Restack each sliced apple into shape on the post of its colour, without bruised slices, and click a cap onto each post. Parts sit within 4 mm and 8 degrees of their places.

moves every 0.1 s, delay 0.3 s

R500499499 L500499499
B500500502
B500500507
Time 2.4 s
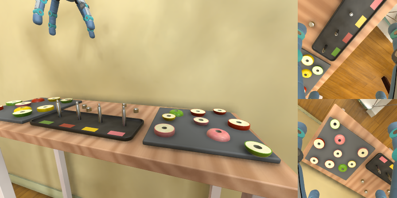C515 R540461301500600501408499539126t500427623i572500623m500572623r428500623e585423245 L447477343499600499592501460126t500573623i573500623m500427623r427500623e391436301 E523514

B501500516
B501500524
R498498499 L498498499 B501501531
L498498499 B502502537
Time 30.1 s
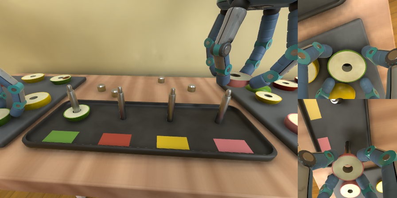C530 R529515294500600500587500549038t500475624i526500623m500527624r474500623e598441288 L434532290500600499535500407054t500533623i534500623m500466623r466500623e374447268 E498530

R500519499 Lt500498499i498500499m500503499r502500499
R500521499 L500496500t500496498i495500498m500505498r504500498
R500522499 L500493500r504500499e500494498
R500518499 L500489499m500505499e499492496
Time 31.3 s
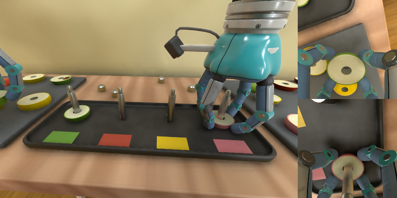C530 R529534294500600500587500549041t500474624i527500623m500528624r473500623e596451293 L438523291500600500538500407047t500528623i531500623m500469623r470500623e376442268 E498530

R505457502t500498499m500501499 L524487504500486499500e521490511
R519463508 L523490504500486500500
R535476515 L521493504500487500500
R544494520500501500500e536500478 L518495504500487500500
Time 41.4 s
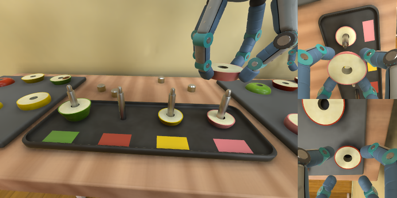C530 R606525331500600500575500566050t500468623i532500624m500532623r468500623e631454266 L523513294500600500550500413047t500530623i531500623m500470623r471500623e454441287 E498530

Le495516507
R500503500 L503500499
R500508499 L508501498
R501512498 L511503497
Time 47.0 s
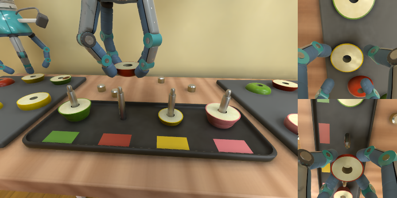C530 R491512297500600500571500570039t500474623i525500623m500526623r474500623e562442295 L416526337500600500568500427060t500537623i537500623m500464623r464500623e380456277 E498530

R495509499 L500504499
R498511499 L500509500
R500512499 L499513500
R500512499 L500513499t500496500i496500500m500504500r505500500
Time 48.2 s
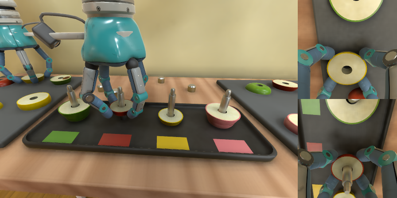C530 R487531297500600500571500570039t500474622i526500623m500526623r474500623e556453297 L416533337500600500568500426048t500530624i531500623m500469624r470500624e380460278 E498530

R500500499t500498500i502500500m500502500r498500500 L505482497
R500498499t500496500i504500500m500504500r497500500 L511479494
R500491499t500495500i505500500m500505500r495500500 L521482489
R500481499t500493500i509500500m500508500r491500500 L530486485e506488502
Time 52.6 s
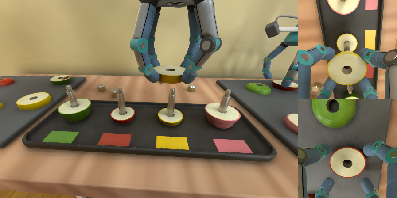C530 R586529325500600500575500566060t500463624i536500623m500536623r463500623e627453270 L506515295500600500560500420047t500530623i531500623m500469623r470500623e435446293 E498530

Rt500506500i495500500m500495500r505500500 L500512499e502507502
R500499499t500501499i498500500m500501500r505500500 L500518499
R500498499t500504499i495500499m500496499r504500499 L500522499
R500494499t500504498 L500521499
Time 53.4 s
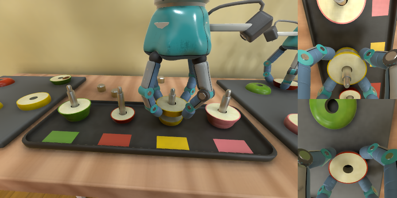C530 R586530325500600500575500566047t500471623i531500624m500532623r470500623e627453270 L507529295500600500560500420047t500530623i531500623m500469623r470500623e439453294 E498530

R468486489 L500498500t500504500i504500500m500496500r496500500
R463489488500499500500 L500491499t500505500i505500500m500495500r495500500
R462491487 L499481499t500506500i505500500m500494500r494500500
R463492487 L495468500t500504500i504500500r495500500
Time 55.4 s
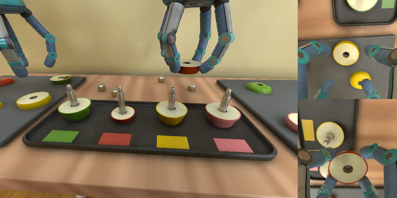C530 R512513303500600499572500569047t500471623i531500623m500531623r470500623e584442293 L440517306500600500562500422063t500538623i538500623m500462624r462500623e380447274 E498530

R472498491500499500500 L447507508
R481498493 L447507508500499500500
R488498495 L448507508500499500500
R494498497 L451507507
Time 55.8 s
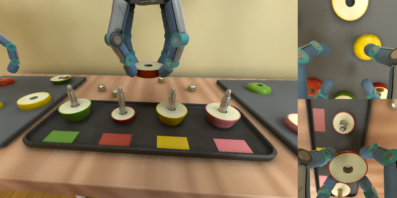C530 R497513298500600500571500570047t500471623i531500623m500531623r470500623e569442295 L417521309500600500563500423063t500538623i538500623m500462624r462500623e368449262 E498530

L455506507500499501500
L465504505e496500492
L478502503500499500500
L489500501
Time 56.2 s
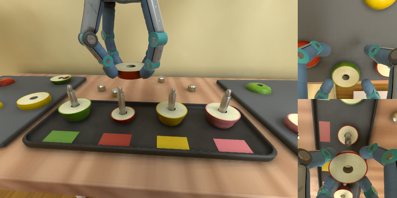C530 R492512296500600500571500571047t500471623i531500623m500531623r470500623e563442295 L397524313500600500564500423063t500538623i538500623m500462624r462500623e362452253 E498530

hold
hold
hold
hold
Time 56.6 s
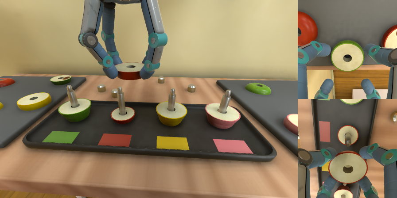C530 R492513296500600500571500571047t500471623i531500623m500531623r470500623e563442295 L386526314500600500565499424063t500538623i538500623m500462624r462500623e361452250 E498530

R495500500 L501505499
R490501500 L501511499
R488504499t500503500r504501499 L500515499
R490506499r504501499 L500514500
R494508499m500495499r504501499 L500509499
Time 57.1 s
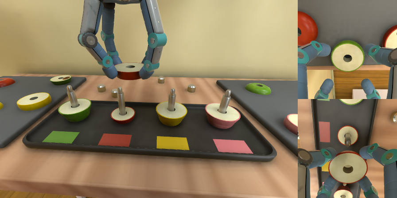C530 R491513296500600500571500571047t500471623i531500623m500531623r470500623e562443295 L386527314500600500565500424063t500538623i538500623m500462624r462500623e360453251 E498530

R497509499t500503499i496501498r504501499 L501504499t500496500i496500500m500505500r504500500
R500510499i496501498r504501499 Lt500495500i495500500m500506500r505500500
R501512499i496501499m500496499r504501499 L500499499t500495500i495500500m500502500r505500500
R501518499i496501499r504501499 Lt500495500i495500500m500501499r502500500
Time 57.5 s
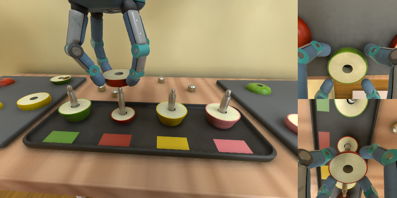C530 R487516296500600500571500571047t500471624i531500624m500531623r470500623e558445295 L386533314500600499565499424063t500538623i538500623m500462624r462500623e361455252 E498530

R500522499i496501499r504501499e495510502 L500498499t500495500i495500500r499500500
R500521499i495501499r504501499 L500494499t500495500i495500500r499500500
R500516499500500500500t500502499i497501499m500497499r503501499 L501489499t500495500i494500500
R500510499t500501500i499500500m500499500r501500500 L505483499t500495500i494500500
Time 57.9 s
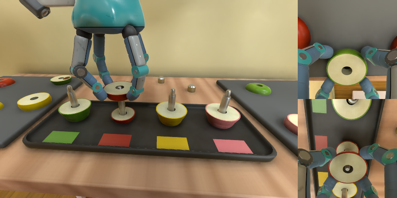C530 R487522296500600500571500571047t500471624i531500623m500531623r470500623e557449296 L387533314500600500565500424056t500532623i533500623m500464624r466500623e361455252 E498530

R500504499t500499500i501500500m500501500r499500500 L510480497t500499499i498500499m500501500r502500499
Rt500498500i502500500m500502500r498500500 L520483494500499500500t500497499i496500499m500505500r506500499
R500497499t500496500i504500500m500504500r496500500 L530486492t500496500i496500500m500503500r504500500
R500490499t500495500i505500500m500505500r495500500 L535490491500498500500i496500500m500505500r504500500
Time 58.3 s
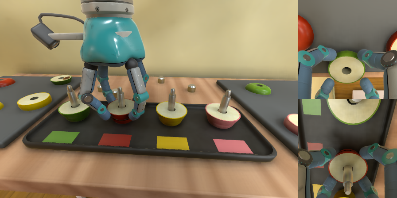C530 R487530296500600500571500571047t500471623i531500623m500531623r469500623e555452297 L387530314500600500565500424050t500526623i528500623m500464623r465500623e361454251 E498530

R501481499t500493500i505500500m500505500r494500500 L537492491500497500500t500496500i496500500m500505500r504500500e507494510
R504469499r496500500 L537492490500497500500t500495500i495500500r505500500e508492511
R512461499 L537492490500497500500m500505500
R528468496 L537493490500497500500t500496500i495500500m500505500r504500500
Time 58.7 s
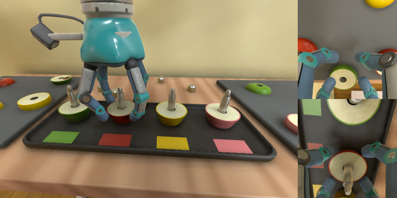C530 R487529296500600500571500571055t500467624i534500623m500535623r466500623e556452297 L399524311500600500567500425042t500523623i524500623m500467623r469500623e362452252 E498530

R544482493500501500500 L536493490500497500500t500496500i495500500r504500500
R552492493e550489495 L537492491500497499500t500496500i495500500m500505500r504500500
R554497493e551492492 L537492490500498499500t500496500i495500500m500505500r504500500
R554499492499501499500e551495489 L536492490500498500500t500496500i495500500m500505500r504500500
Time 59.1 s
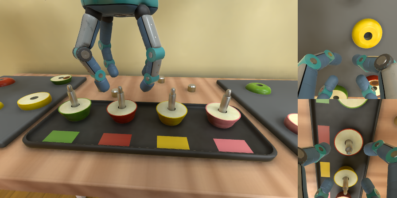C530 R493515296500600500571500571063t500462624i537500623m500538623r462500623e564444296 L415521307500600500570500429032t500518623i519500623m500473623r474500623e366449258 E498530

R554499492 L536493490499497500500t500496500i495500500m500505500r505500500
R554499493500502500500 L537493491499497500500t500496500i495500500m500505500
R553499493 L537493491500497500500t500495500i495500500m500505500r505500500
R552503492 L536492490500497499500t500495500i494500500m500505500r505500500
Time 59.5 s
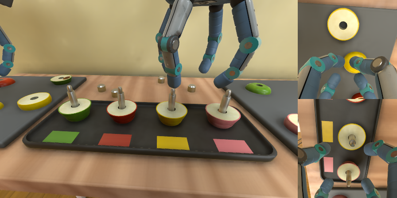C530 R516514293500600500572500570063t500462624i537500623m500538623r462500623e586440292 L431518303500600500573500431021t500513623i513500623m500478623r478500623e372447266 E498530

R551509492499501499500 L534492490500497499500t500495500i494500500m500505500r505500500e524492517
R546517493 L530494492500497500500t500495500i494500499m500505500r505500500
R540522494500501500500 L526495493500498500500m500505500r505500500
R529519496500501500500 L518496495500498500500m500505500r505500500
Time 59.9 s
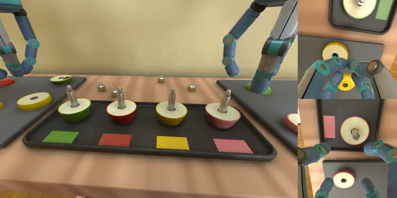C530 R540515290499600500573500568063t500462624i537500623m500538623r462500623e609441281 L447516300500600500576500435011t500508623i509500624m500483623r483500623e381446275 E498530

R518511497500501500500 L511496497m500505500r505500500
R509505498 L505498498500499499500m500506500r506500500
Lm500506499r506500499
L500499499t500497498i496500498m500506499r507500499
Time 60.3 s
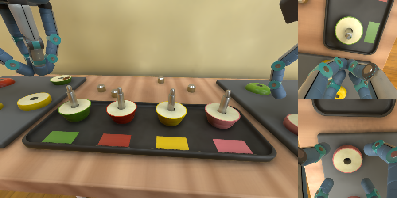C530 R557523287500600500574501567063t500462624i537500623m500538623r462500623e624446271 L458514297500600500578500438004t500506625i508500625m500489623r489500623e390443280 E498530

Lt500494497i491500496m500505497r506500497
Lm500505497
Li492500496
R500500499 L499499499t500496497i493500496m500504497r505500497
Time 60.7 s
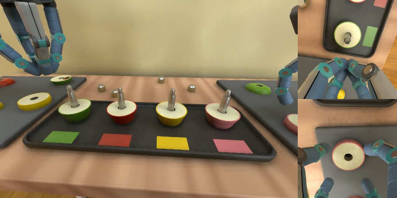C530 R560525287500600500575501567063t500462624i537500623m500538623r462500623e626447269 L459514297500600500579500438001t500506625i508500625m500492624r491500624e391443281 E498530

R500505500 L495499500t500506499i503500498m500495499r495500499
R500511500 L489500502500501500500t500523501i521500500m500479501r480500500
R500514500e498505505 L481502504500502500500t500529500i531500499m500471500r472500500
R500514499e497504505 L475502506500503500500t500526499i528500499m500474500r475500500
R499509499 L468502507501503501500
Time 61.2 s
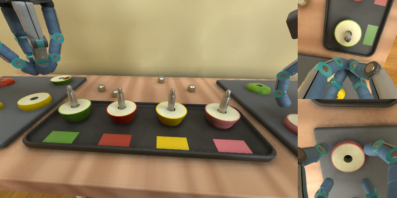C530 R560527287500600500575500567063t500462624i537500623m500538623r462500623e626448270 L458514297501600500579500438005t500509624i509500624m500491623r490500623e390443281 E498530

R499504499t500506500i495500500m500495500r505500500 L464503508501503501500
L462504508500503500500i503500500e476504479
Rt500506500i495500500m500495500r505500500 L461504509500502500500t500500499i501500500e478502478
Rt500506500i495500500m500495500r505500500 L462504509500502500500t500499500i499500500
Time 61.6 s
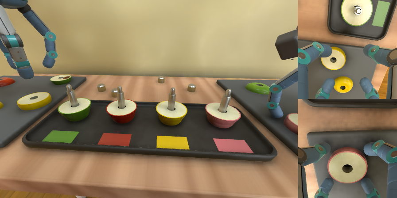C530 R560532287500600499575500567063t500462624i537500623m500538623r462500623e625450272 L446515300500600500576500435061t500538624i537500623m500464623r464500624e382445275 E498530

R501497499t500506500i495500500m500495500r505500500 L462504508500503500500i499500500
R501493499t500502500i499500500m500499500r501500500 L461504508
R499488500t500503499i496500499m500495499r505500499 L462504509501502501500
R495481500t500503498 L462504509501503501500
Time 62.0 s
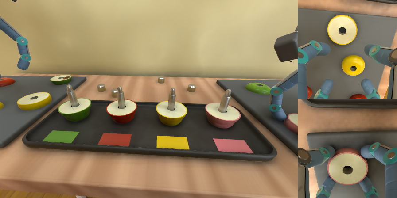C530 R560532287500600499575500566051t500469624i532500623m500533623r468500623e625450272 L429517304501600500573499432063t500538623i538500623m500462623r462500623e372447266 E498530

R490475502 L462504508500503500500
R481473503500503499500 L461504508500502500500
R473474505500505500500 L462504509500502500500
R468476506500507500500 L462504509501503500500e495501490
